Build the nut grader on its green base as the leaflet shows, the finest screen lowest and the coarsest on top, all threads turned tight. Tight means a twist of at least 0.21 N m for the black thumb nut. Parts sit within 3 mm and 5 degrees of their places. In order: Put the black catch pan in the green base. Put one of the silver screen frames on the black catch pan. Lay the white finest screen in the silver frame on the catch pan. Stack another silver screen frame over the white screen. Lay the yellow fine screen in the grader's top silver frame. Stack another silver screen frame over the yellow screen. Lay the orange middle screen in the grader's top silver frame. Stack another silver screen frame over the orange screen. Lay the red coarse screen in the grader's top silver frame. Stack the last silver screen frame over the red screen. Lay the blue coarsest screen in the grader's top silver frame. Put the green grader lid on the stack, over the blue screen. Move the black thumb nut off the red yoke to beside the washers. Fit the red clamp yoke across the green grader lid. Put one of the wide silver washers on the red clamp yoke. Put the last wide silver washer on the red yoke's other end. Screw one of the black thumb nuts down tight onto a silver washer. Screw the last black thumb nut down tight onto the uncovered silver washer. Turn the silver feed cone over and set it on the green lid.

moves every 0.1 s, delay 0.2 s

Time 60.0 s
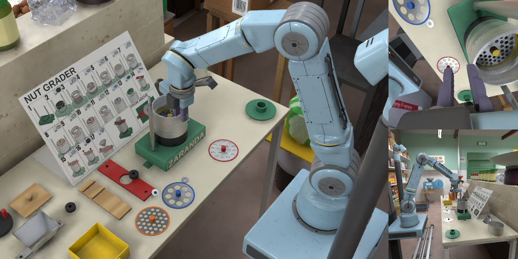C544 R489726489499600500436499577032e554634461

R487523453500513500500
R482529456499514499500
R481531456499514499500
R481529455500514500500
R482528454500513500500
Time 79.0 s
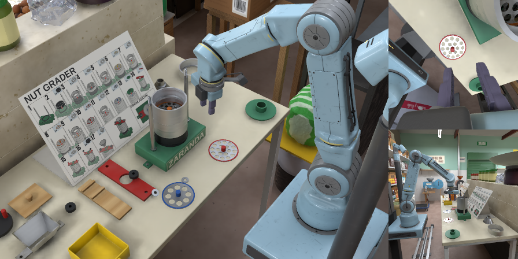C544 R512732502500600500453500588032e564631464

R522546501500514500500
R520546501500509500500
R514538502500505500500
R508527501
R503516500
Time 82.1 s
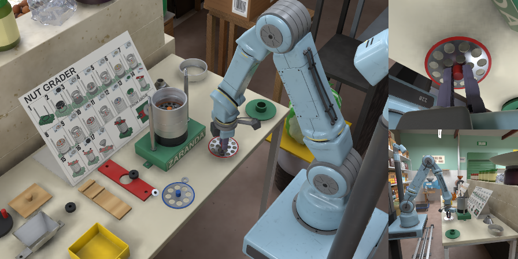C544 R520761503500600500473500596014e551638475

R488450499
R488450499
R486451499
R484452498
R478456499
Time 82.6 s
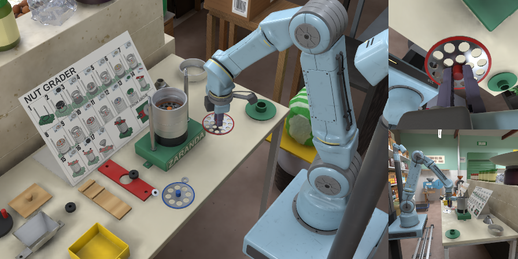C544 R514734503500600501473499596014e566631463

R471461502
R461474506
R455487510
R452497513
R455503514e460516513
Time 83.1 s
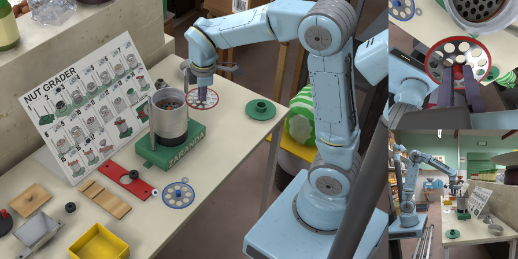C544 R498714505500600500473500596014e560632465

R465507512
R477508507
R490507504
R497507501
hold
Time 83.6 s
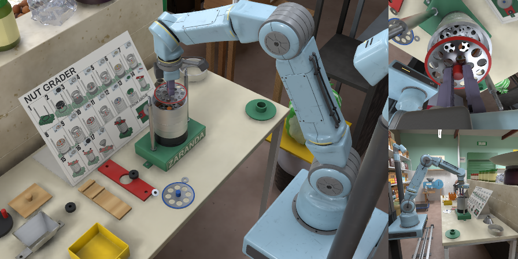C544 R480717511500600500473500596014e545639470

hold
hold
R500501501
R500503501
R501505501
R501506500
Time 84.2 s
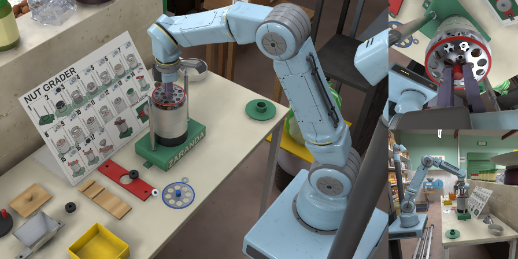C544 R479718511500600500473500596014e545639470

R500506500
R500506500
R500505500
R500505500
R500505500
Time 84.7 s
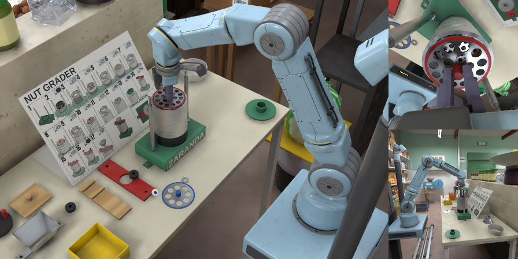C544 R480722511500600500473500596014e544640471

R500506500
R500505500
R500505500
R500505500
R500506500
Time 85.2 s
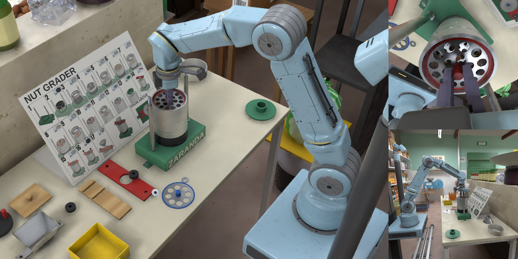C544 R479725511500600500473500596014e543640471

R500506500
R500505500
R500505500
R500505500
R500503500
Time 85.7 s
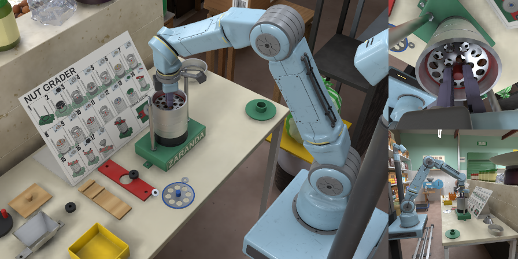C544 R480728511500600500473500596014e542641472

hold
hold
R500501500500500500510
hold
hold
hold
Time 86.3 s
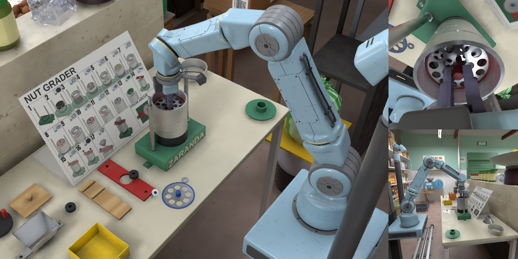C544 R480729511500600500473500596016e542641472

R500496499
R500490498
R500484499
R501479502
R501479514500499500500
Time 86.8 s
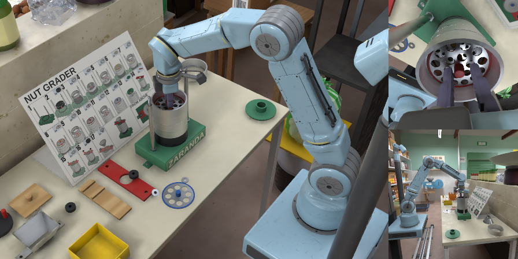C544 R480726510500600500473500596024e543640471

R502484531500498500500
R504491544499496500500
R506496551499494500500
R509504553500492500500
R512513552501491500500
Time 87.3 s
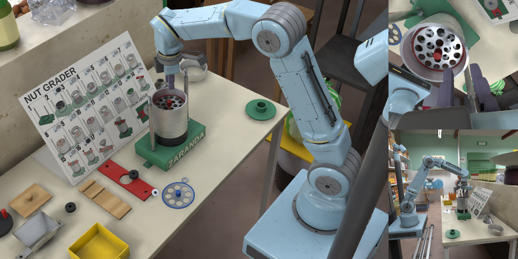C544 R481718525500600500469500595024e543643479

R516521548501490500500
R519526545500490500500
R520528544500490500500
R519527544500489501500
R518525546500489501500
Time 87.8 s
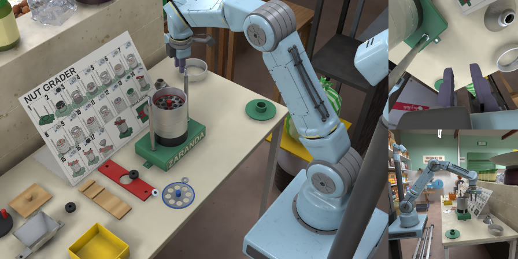C544 R490728552500600500452501588024e542651496

R518524548501490500500e499523532
R518524547501490500500e500525531
R518525545500492500500
R518528544500494500500
R516530541
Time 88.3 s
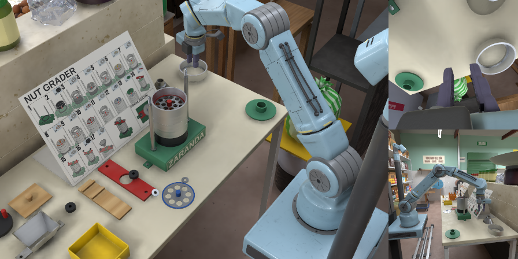C544 R500741577500600500436500577024e543665514

R513529532501498500500
R509525521
R504516510
R501507503
hold
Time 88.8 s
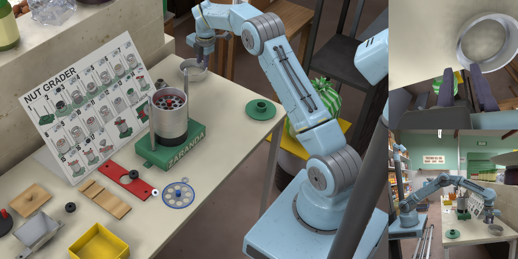C544 R508756594500600500432500573024e544678526

hold
hold
R498507499
R496514497
R496520497
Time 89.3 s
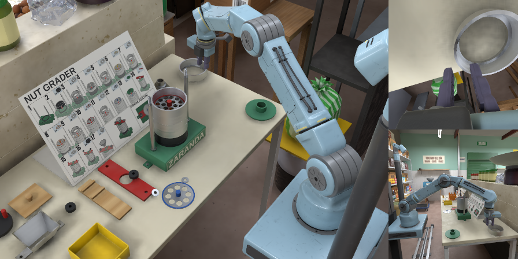C544 R508758594500600500432500573024e544678526

R497520498500501500487
R497516500
R497511501
R499506501
R500503501
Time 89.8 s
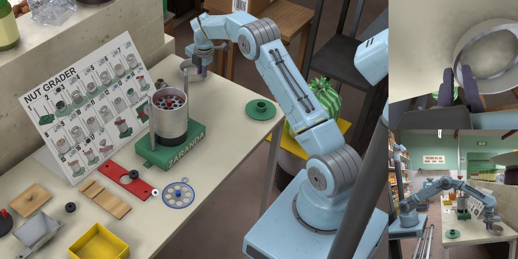C544 R506767593500600500433500574011e542682528

hold
R500500500500500500489
hold
hold
hold
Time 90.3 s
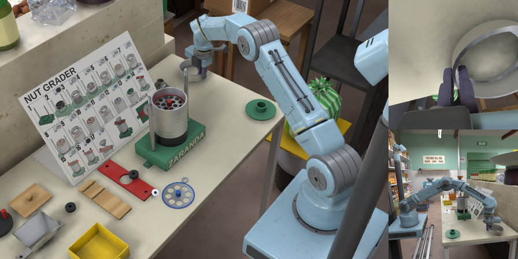C544 R506768594500600500433500574004e542683528

hold
hold
R500496500
R500490500
R498481494
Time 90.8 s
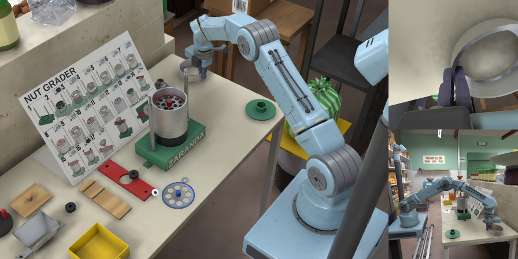C544 R506767594500600500433500574003e542683528

R494472485
R490467475
R487467467
R486469462
R485469459
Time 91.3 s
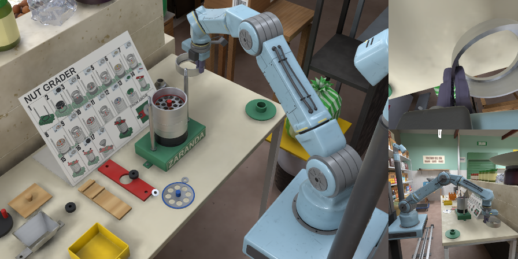C544 R502753584500600500433500574003e542671519

R486470458
R487471458
R487471458
R487471458e501477468
R485470459e501480469
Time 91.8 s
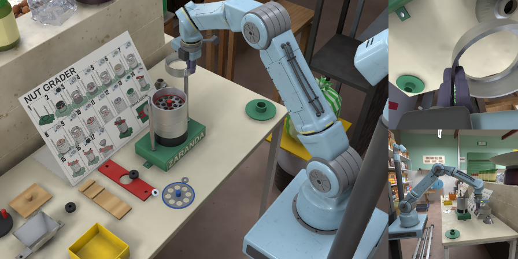C544 R494737561500600500433500574003e542655502

R483470460e502483472
R482471460e502486474
R481471460e502488475
R483471459e503488476
R485472458e504488476
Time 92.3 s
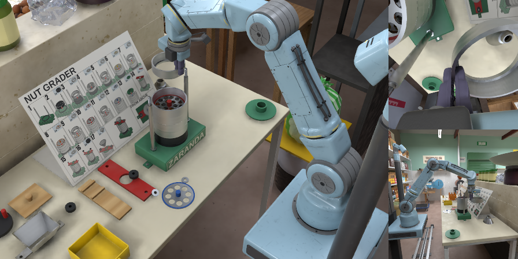C544 R484721539500600500433500574003e543646487

R491476455
R498482453
R509489453
R518498455499499500500
R520505464
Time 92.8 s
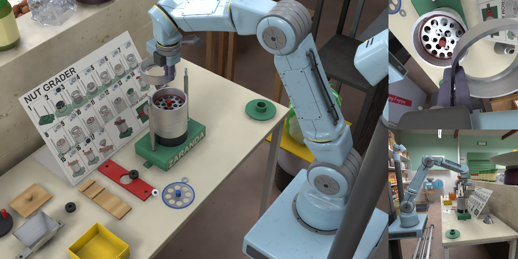C544 R481709514500600501433500574003e549638473

R516510478500500500500
R509510489
R503506496
hold
R500501501
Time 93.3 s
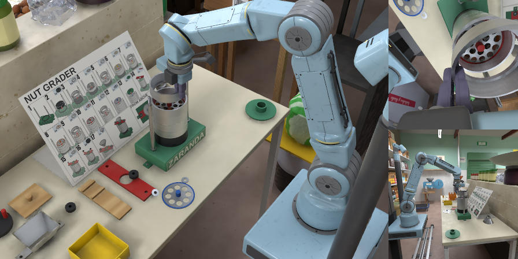C544 R488713503500600500432500574003e556634467

hold
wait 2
R500501500
R500503500
R500505500
R500505501
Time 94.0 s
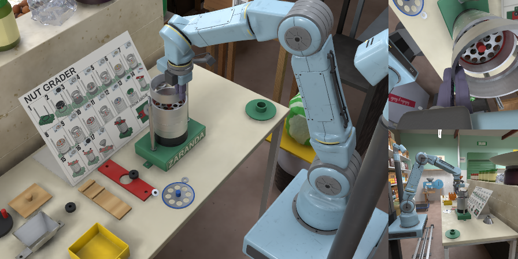C544 R488714503500600500432500574003e556634467

R500505501
R500505501
R500505500
R500505500
R500505500
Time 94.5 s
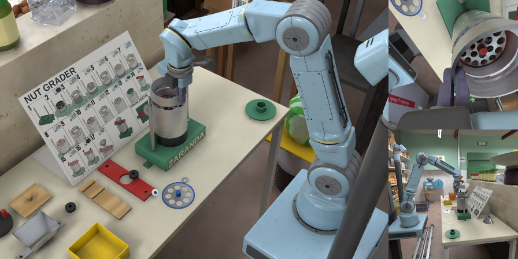C544 R488717503500600500432500574003e555635468

R500505500
R500505500
R500504500
R500502500
R500502499
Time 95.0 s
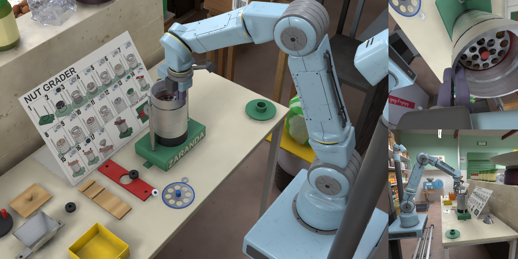C544 R488720503500600500432500574003e554635468

R500502499
R500501500
hold
hold
R500501500500500500510
R500501500500500500507
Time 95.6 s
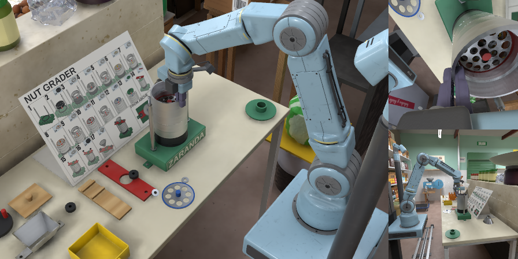C544 R488721503500600500432500574003e554635468

hold
hold
R501499500
R501494499
R502488498
R501482495
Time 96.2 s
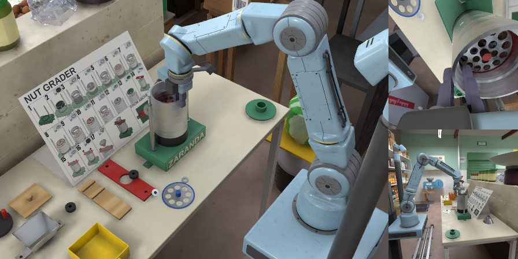C544 R488721503500600500432500574013e554635468

R501480488500501500519
R502485473500503500500
R502493461500506500500
R502506458499509500500
R501520462499511500500
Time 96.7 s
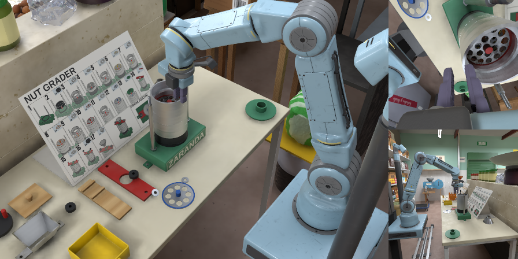C544 R489712494500600500435500576028e560632462

R500534468500512500500
R499542472500513500500
R498545475500513500500
R498545475500514500500
R499544473500514500500
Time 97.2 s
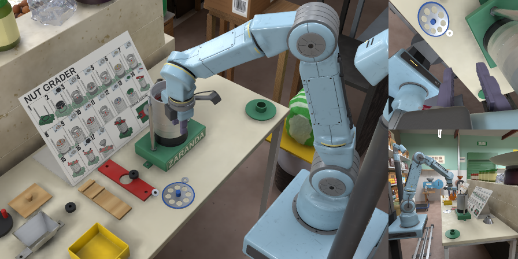C544 R489728476500600500453500588032e555633459

R499544473500512500500
R499544475500508500500
R499541480500505500500
R499533487e476512493
R500522494
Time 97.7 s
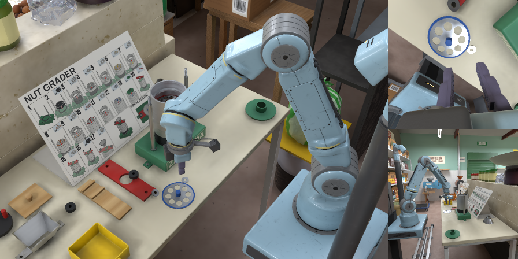C544 R488753462500600500472500596032e539640456

R500511498
hold
hold
R500501500
R497510500
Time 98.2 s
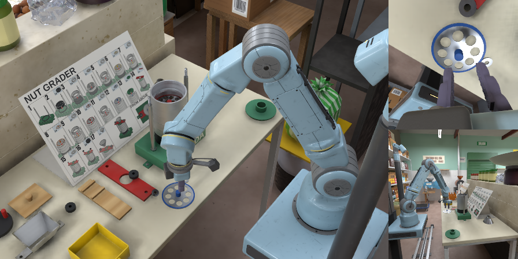C544 R488761459500600500473500596032e535642455

R495520499500500500490
R495521500
R498517502
R500509503
hold
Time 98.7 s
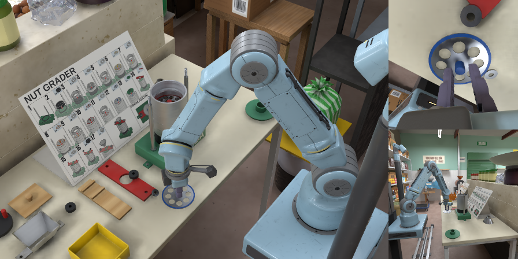C544 R486769459500600500473500596022e528647456

R500500500
R500500500500500500478
hold
hold
hold
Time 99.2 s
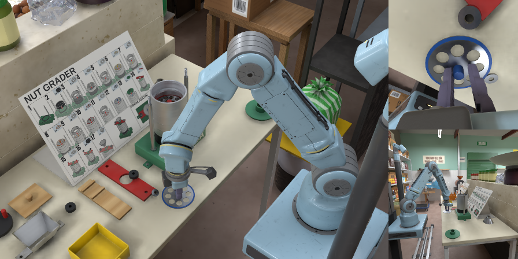C544 R486770460500600500473500596015e527648457

hold
hold
R500499500
R499495499
R499490498
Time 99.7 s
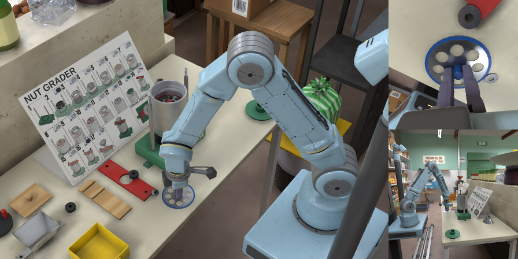C544 R486770460500600500473500596014e527648457

R500485498
R500480500
R501470506
R503459512
R504452517
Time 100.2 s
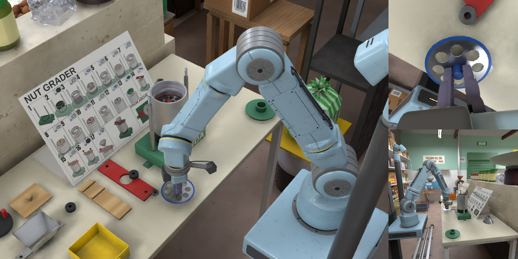C544 R486760460500600500473500596014e535643456

R503450521
R503451523
R503451524
R504450524
R505451525
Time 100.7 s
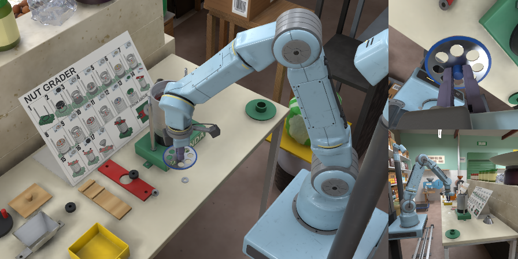C544 R488733471500600500473500596014e553634458

R505453528
R503458533
R495470540
R486482546
R479493549
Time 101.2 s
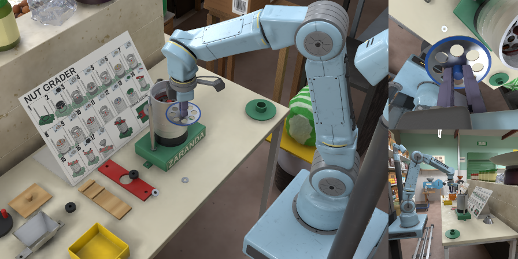C544 R490709489500600500473500596014e562631460

R477500547
R481505535500500501500
R487508523
R494508511
R497506503
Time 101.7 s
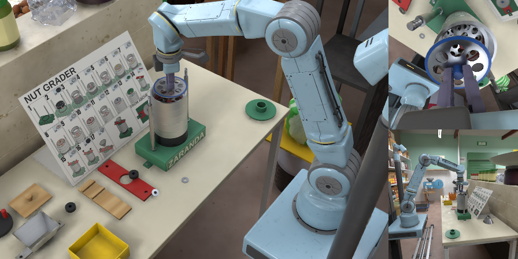C544 R480709510500600500473500596014e549637470

R500503499
R500501499
hold
R500500500
hold
R500502500
R500505500
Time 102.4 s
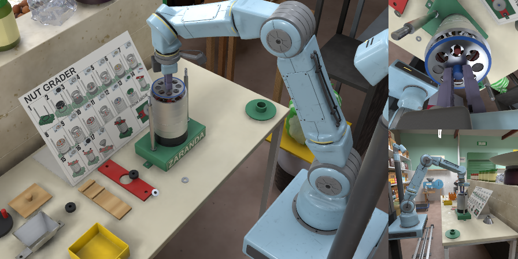C544 R479711511500600500473500596014e548638471

R500506500
R500505500
R500505500
R500505500
R500505500
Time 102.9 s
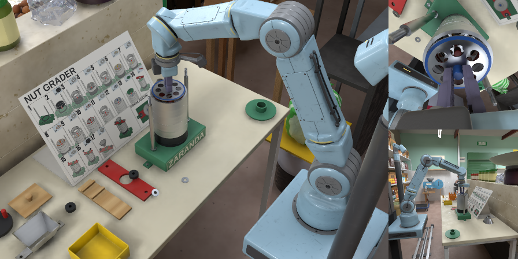C544 R479714511500600500473500596014e547638471

R500505500
R500506500
R500506500
R500505500
R501505500
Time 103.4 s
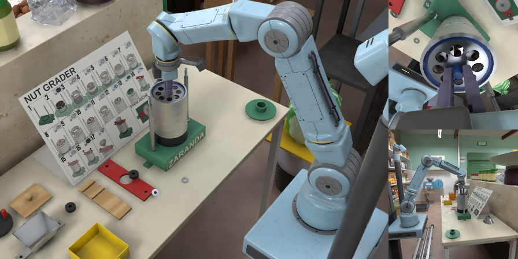C544 R479717511500600500473500596014e546639472

R501505500
R500506500
R499506500e496501497
R500505500
R500505500
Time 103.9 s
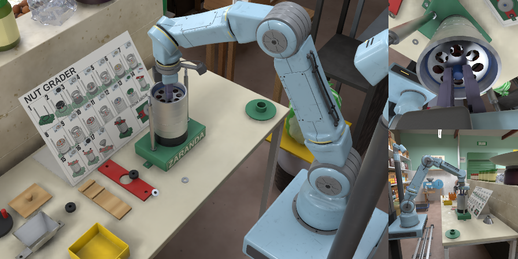C544 R479720511500600500473500596014e545639472

R501504501
hold
hold
R500500500
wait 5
R500500500500500500510
hold
hold
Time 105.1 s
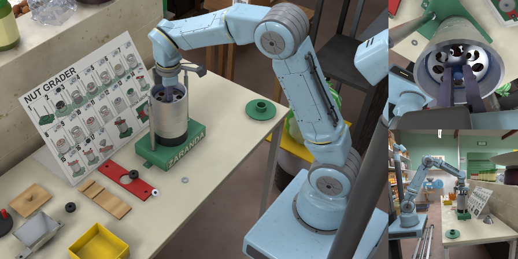C544 R480722511500600500473500596014e545639472

hold
R500497500
R500492499
R501484498
R502476499
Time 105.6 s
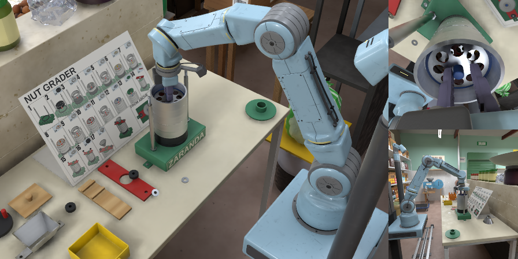C544 R480721511500600500473500596024e545639471

R507472505
R518474516
R529481525500500500532
R538490529
R542501528
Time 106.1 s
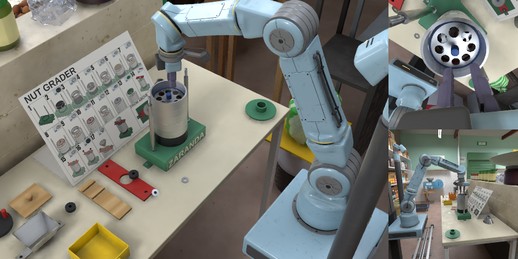C544 R485708515499600500473500596024e553636471

R543512524
R543521519
R541527515
R540531513
R540533512
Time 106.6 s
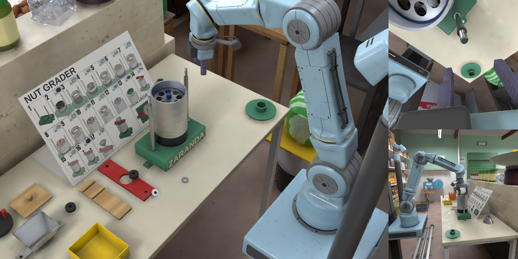C544 R508713528499600500473500596056e562633472

R539532513
R539531515
R540530516
R541529517
R540529517
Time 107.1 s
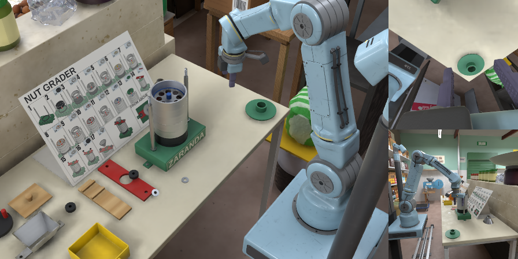C544 R530731535500600500473500596056e565634477

R540531516
R538532515
R535533513
R528532511
R517526506
